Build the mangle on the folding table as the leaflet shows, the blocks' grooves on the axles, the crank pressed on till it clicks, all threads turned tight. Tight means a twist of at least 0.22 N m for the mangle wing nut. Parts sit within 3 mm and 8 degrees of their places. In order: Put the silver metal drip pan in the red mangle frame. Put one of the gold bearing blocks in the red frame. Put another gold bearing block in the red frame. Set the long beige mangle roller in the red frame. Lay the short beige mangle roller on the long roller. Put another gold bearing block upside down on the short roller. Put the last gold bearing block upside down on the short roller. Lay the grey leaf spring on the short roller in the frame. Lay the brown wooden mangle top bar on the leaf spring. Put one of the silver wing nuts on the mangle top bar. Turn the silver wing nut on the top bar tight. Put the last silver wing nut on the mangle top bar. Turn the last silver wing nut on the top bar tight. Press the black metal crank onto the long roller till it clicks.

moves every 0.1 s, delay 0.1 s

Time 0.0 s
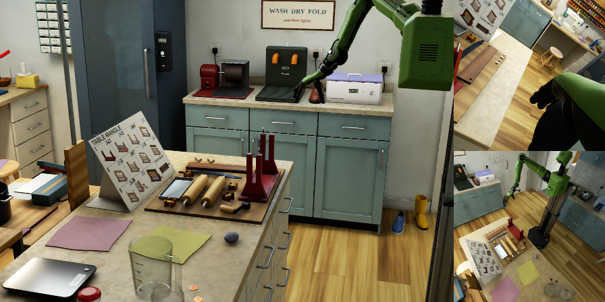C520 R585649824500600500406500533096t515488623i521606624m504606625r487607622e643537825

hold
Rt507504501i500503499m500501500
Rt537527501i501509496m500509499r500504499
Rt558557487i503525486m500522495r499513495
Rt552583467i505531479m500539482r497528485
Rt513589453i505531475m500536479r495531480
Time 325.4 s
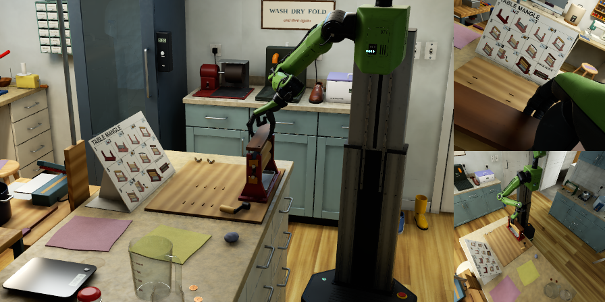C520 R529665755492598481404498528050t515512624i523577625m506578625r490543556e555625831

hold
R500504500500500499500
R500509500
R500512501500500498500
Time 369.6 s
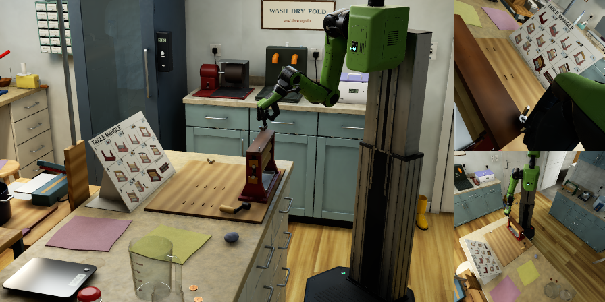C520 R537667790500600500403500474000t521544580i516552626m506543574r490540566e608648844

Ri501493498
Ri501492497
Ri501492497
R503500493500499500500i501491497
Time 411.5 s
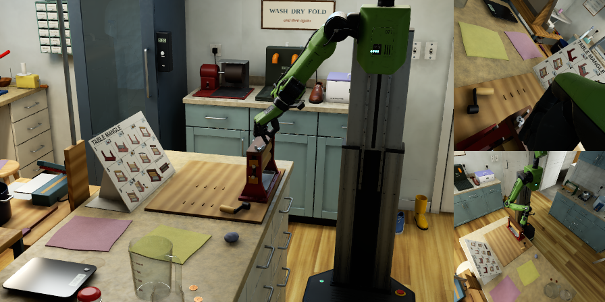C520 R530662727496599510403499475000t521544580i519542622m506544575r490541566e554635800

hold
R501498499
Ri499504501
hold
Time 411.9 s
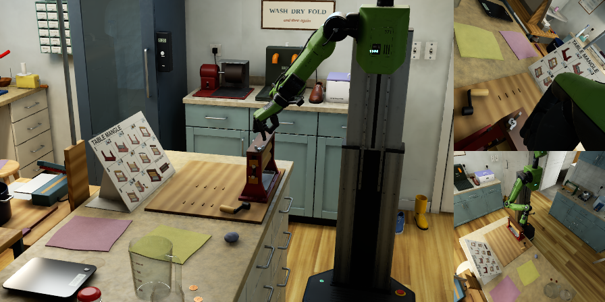C520 R530660728496599511403499476000t521543580i518545623m506544575r490541566e554635799

hold
R500497495497499501500i500502501
R501493490494498501500
R503491485491497502500
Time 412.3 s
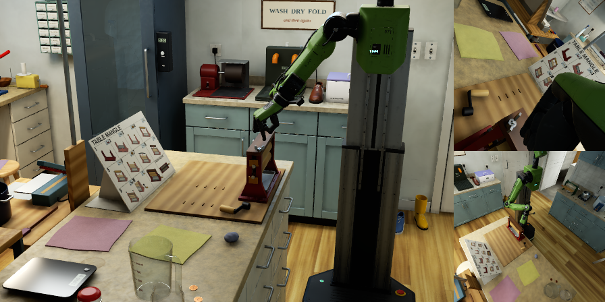C520 R530659726495600508403497475000t521544580i518546624m506544575r490541566e554635799

R505491482488496501500
R507490480486496501500
R508488480486495501500
R508489482488496500500
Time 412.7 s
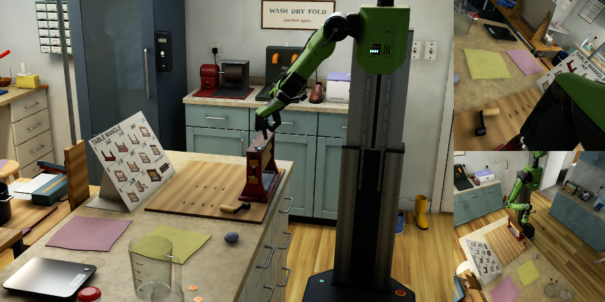C520 R532654718494599490405491471000t521544580i518547624m506544575r490541566e554635800

R507490485490497500500
R506492489492497500500
R504494492494498500500
R502497496497499500500
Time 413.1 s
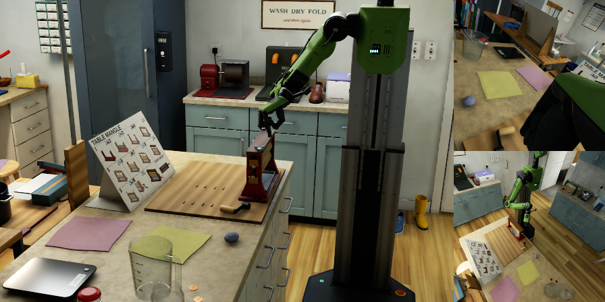C520 R534650712494597477406486468000t521544580i518547624m506544575r490541566e554635800

hold
hold
B501500501
B509500509
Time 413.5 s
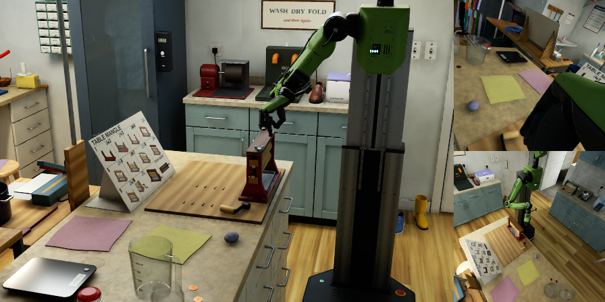C520 R535650711494597475407486467000t521544580i518547624m506544575r490541566e554636800

B520500521
R500501496 B526501528
B520500523
R500501497500500500500
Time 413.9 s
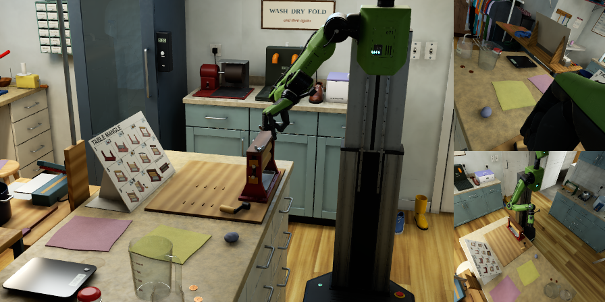C520 R538650694496597475409486461000t521544580i518547624m506544575r490541566e552636786

hold
hold
hold
hold
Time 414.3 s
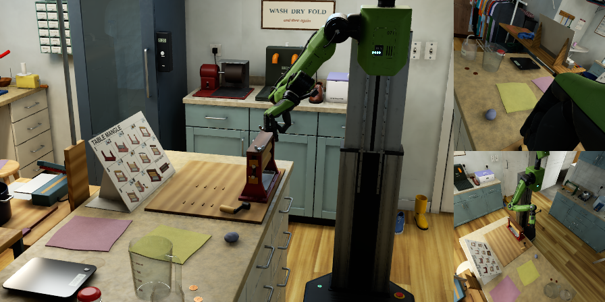C520 R538649697496596474409485461000t521544580i518547624m506544575r490541566e552635786

hold
hold
hold
hold
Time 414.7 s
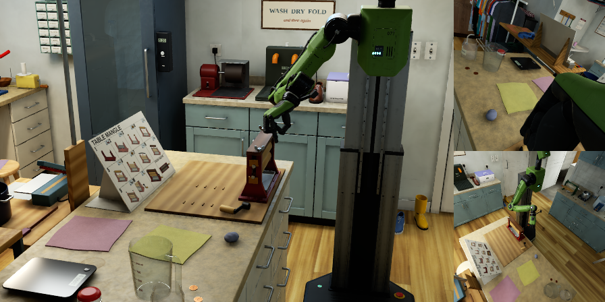C520 R538650695496597474409486461000t521544580i518547624m506544575r490541566e552635786

hold
hold
B506500498
B517500495
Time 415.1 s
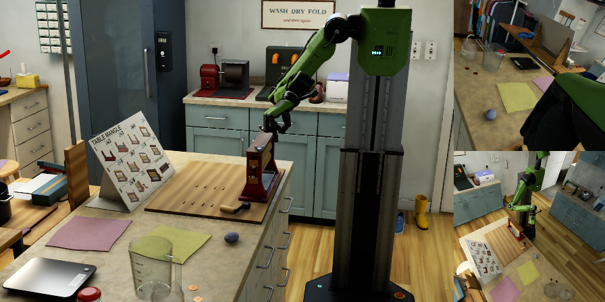C520 R538650695496597474409486462000t521544580i518547624m506544575r490541566e551635785

B530500491
B542500487
B552499484
B559499481
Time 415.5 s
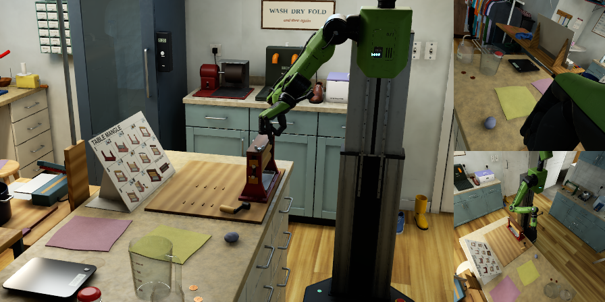C520 R530650684495596474407486465000t521544580i518547624m506544575r490541566e548635773

B564499480
B566499479
B565499479
B561499480
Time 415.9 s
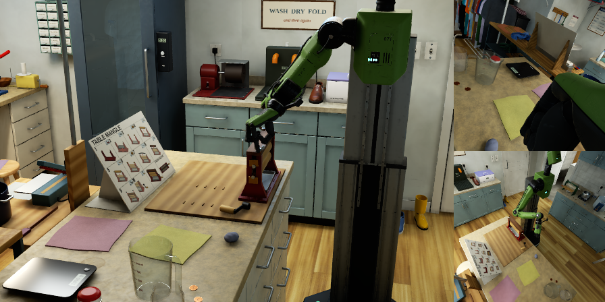C520 R518650664493597475405486471000t521544580i518547624m506544575r490541566e540635753

B554499482
B544499485
B532500490
B520500495
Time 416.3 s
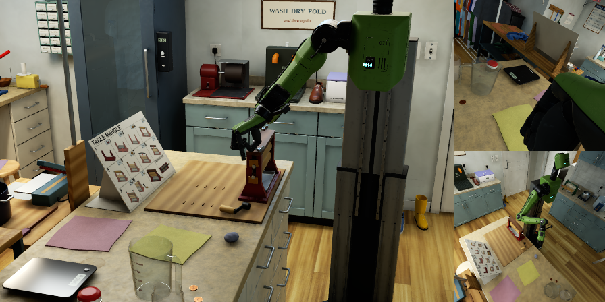C520 R507650650492597476404486475000t521544580i518547624m506544575r490541566e534635739

B507500500
B501500512
B499500531
R501499500 B500500548
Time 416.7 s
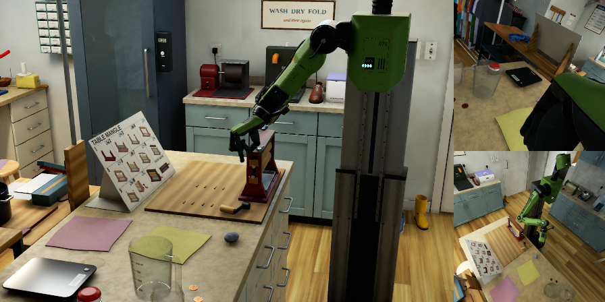C520 R510650645493596475405486471000t521544580i518547624m506544575r490541566e533635733

B499500555
R500501496 B500500552
B500500540
B500500520
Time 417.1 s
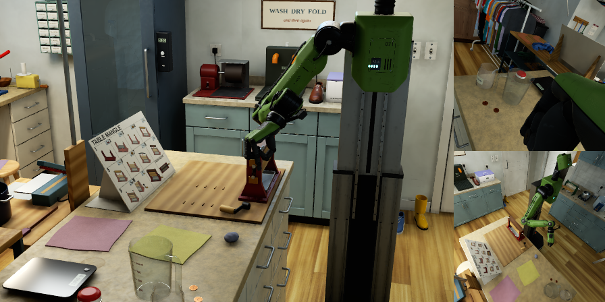C520 R522650628497597474410486458000t521544580i518547624m506544575r490541566e533636719

R500499503
hold
hold
hold
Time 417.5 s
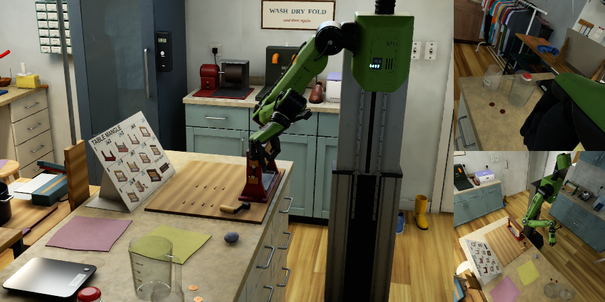C520 R523650628497597474411486457000t521544580i518547624m506544575r490541566e532635719

hold
hold
R500500501
hold
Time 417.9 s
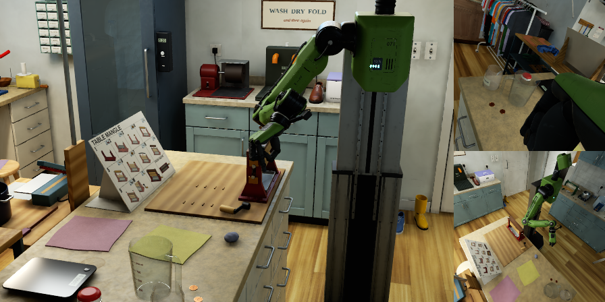C520 R523650628497597474411486457000t521544580i518547624m506544575r490541566e532635719

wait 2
Rt500501501i499502501
Rt500500513i499514503m500500507
Rt497486535i500534505m499510530
Rt495458543i502547502m499537547
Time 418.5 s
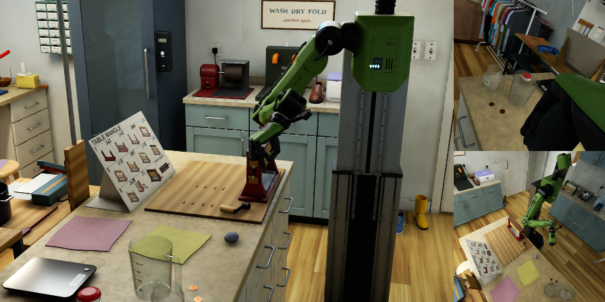C520 R523650628497597474411486457000t521544587i517552626m506544579r490541566e532635719

Rt495447530i505543499m500559541
Rt497459511i506531495m501547522
Rt499479498m502528503
Rt500492498m501512500
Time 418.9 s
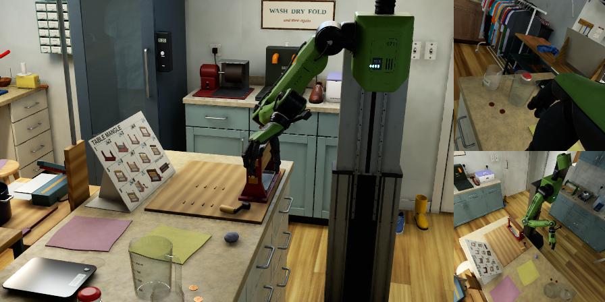C520 R523650628497597474411486457090t515494625i522601626m506598626r490541566e532635719

Ri501503499
Rm500504500
B500500502
B500500505
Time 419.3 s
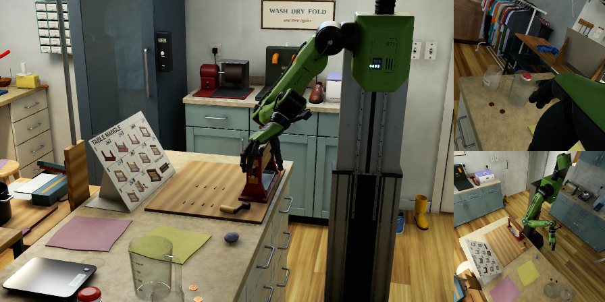C520 R523650628497597474411486457096t515488623i523606624m506606626r490541566e532635719

B500500507
hold
hold
hold
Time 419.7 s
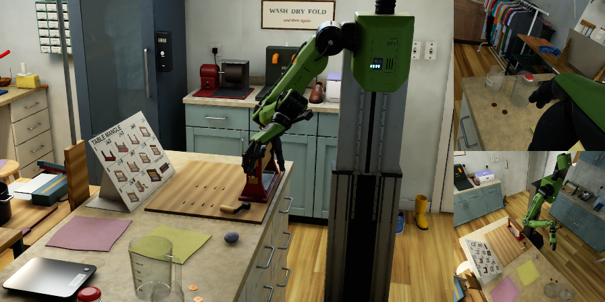C520 R524650626497597474411486456096t515488623i523606624m506606625r490541566e532635718

R496508500500499501500t500502501i500497501m500498500
R491518499500497501500t500510501i500489501m500489500
R486528501499495502500t500511501i500489501m500488500
R482534503499494502500t500513501i500488500m500488500
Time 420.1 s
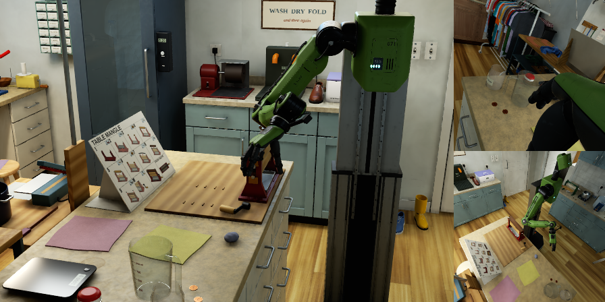C520 R522655626497597474413485453092t515492624i523598626m506600625r490541566e531634722

R481537506499493502500i500489500m500488500
R481538510500493501500i500488500m500488500
R481537514500493501500i500489500m500488500
R482536517500492500500t499501498i500489500m500488500
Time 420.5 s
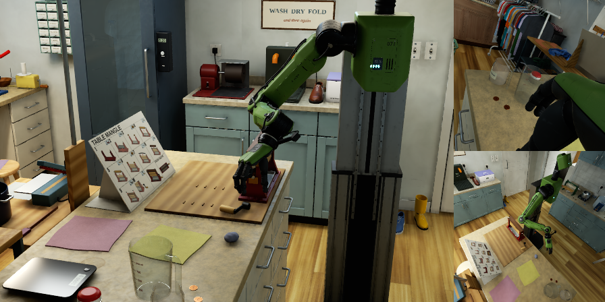C520 R514671629497596473418483445065t516504626i523584626m506585625r490541566e528628732

R482535520499491500500t499507499i500494500m500493500
R482534523500491499500t500510500i500495500m500495500
R483531526500491499500t500510500i500496500m500497500
R484529529500491498500t500511500
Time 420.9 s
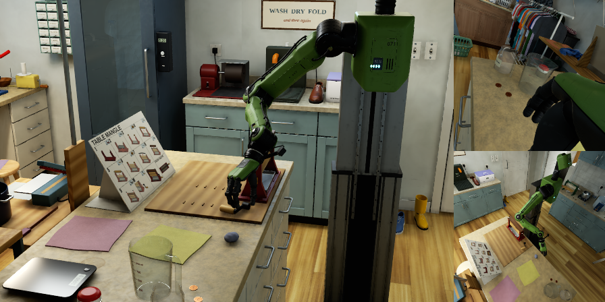C520 R506686638501596473426483435049t515511625i523576626m506576625r490541566e524621740

R485526532501491498500t501511499i500493499m500493499r500500499
R486524536501491497500t500502500i500499500m500499500r500499500
R487522539501491496500t500507499i500497499m500497499
R487520542502491496500t499499500i500503500m500503500r500500501
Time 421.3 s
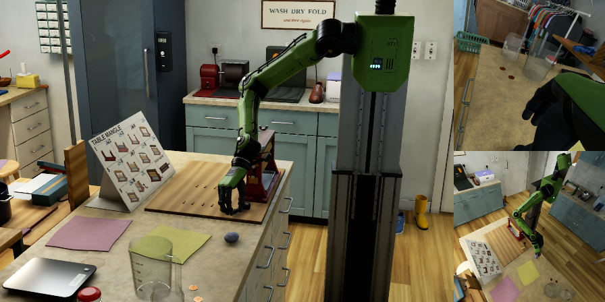C520 R500697653508596475435486426035t515520624i523571625m506571625r490540566e520613745

R489517545502491495500
R490514548502491494500
R492511551503492494500t500499500
R494508551503493493500
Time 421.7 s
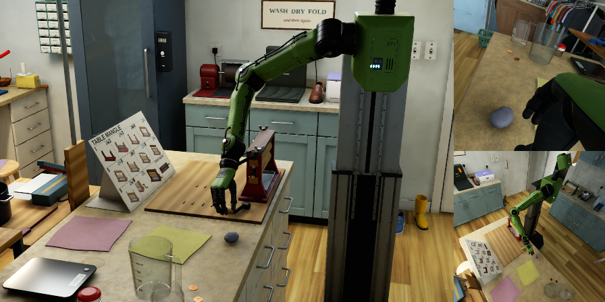C520 R496704672519596479444493417038t515520624i523573625m506573625r490540566e517605749

R496505547503494493500
R498502541503495494500
R500501532503496496500
R501500522502498497500
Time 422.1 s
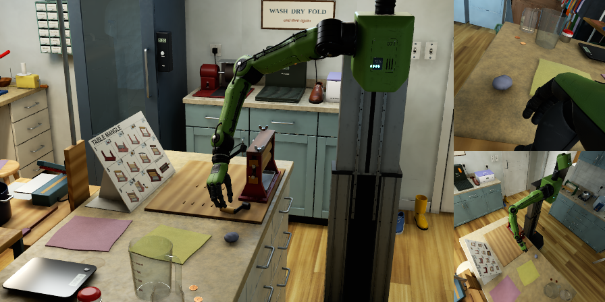C520 R495706692529595485451501413038t515520624i523573625m506573625r490540566e516600752

R501500511501499498500
R500499504
hold
hold
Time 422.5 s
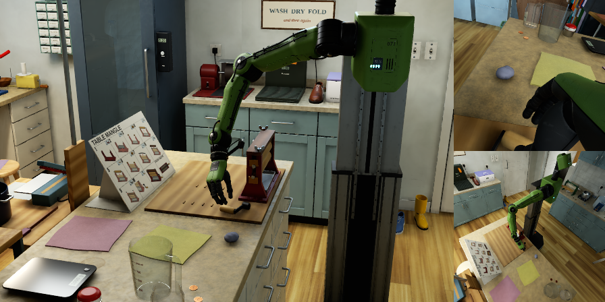C520 R495706696531594486453503412038t515520624i523573625m506573625r490540566e516599753

R502504500501501502500
R503508500502502504500
R504510499502503505500
R504510499502503505500
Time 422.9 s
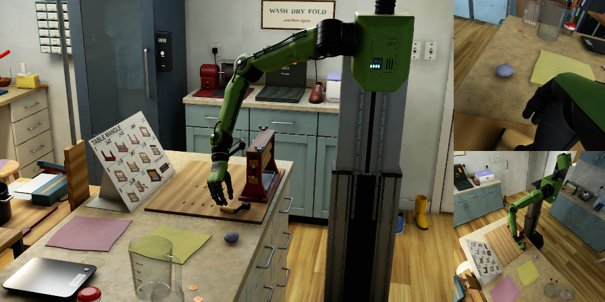C520 R496708696527595488451503413038t515520624i523573625m506573625r490540566e518601754

R504511499502503506500
R503512498502502506500
R503513498502502506500
R503512499501502505500
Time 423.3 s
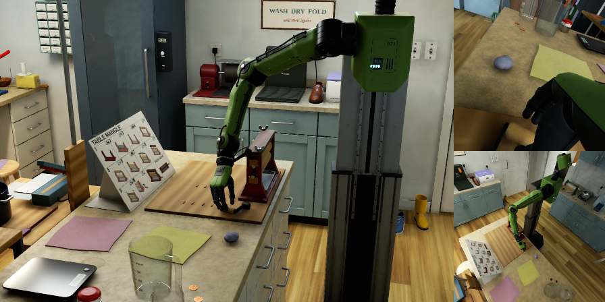C520 R497713696519598490447501415038t515520624i523573625m506573625r490540566e522607755

R502507499501501503500
hold
hold
Rt500504500i500497500m500497500
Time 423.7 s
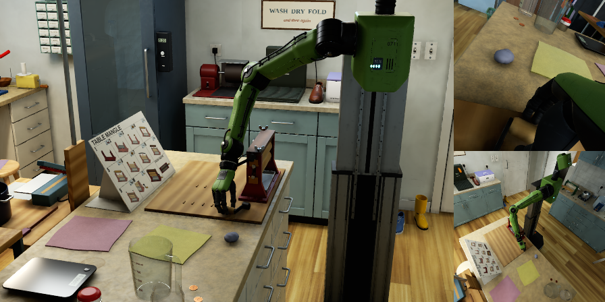C520 R497716695516598491446501416038t515520624i523573625m506573625r490540566e524609756

Rt500512500i500489500m500489500
hold
Rt500510500i500489500m500489500
Rt501508498i500497499m500498499r500500499
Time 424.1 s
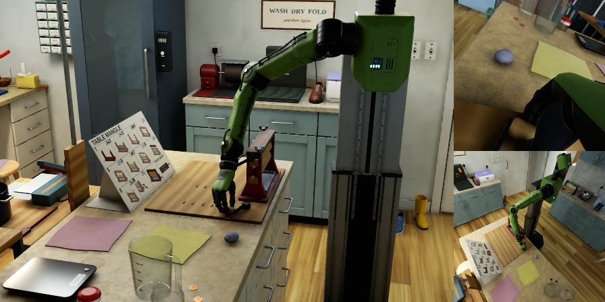C520 R497715695516598491446501416021t515528625i524564626m506564626r490540566e523609756

Rt502521492i499492497m499492496r500500497
Rt504534484i498486494m499487492
Ri497484494m499485492r500500497
Rt504533485i497481493m499482492r500500497
Rt504532486r500500497
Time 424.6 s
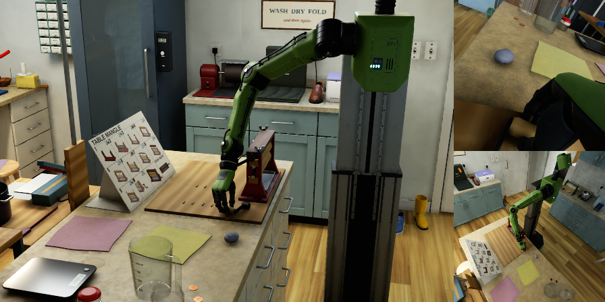C520 R497716695516598491446501416018t515532623i523565625m506565625r490540563e523609756

Rr500500497
Rr500500497
hold
Rt504533485r500501497
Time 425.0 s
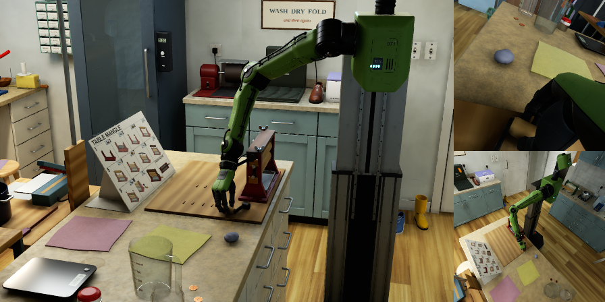C520 R497716695516598491446501416018t515531624i523565625m505565625r490540559e523609756

R500493499501500498500
R500486497501499496500
R502484490499499495500r500501499
R505485481495500493500
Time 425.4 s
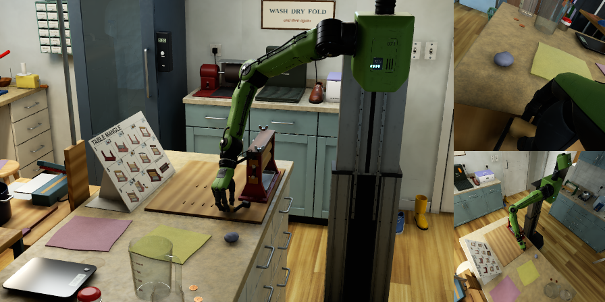C520 R497712695519598491447503415018t515531624i523565625m505564625r490541557e520604755

R509487474491502491500
R511489469489504490500
R513490469489506489500
R512490469489507489500
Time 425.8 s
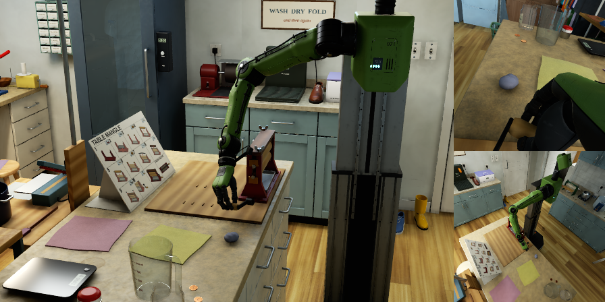C520 R501707683531592478444499417018t515531624i523565625m505564625r490542556e519606753

R509488468488507489500
R504486465488506489500
R497483462489506491500
R492481460490506494500
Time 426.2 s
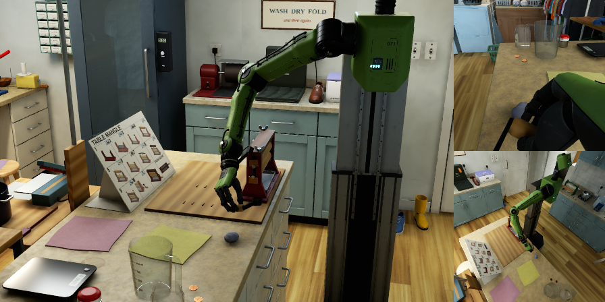C520 R505701668542581460436495424018t515531624i523565625m505564625r490542556e521611749

R492481464491505495500
R495483469492503496500
R499486477494501498500
R501489483495501498500
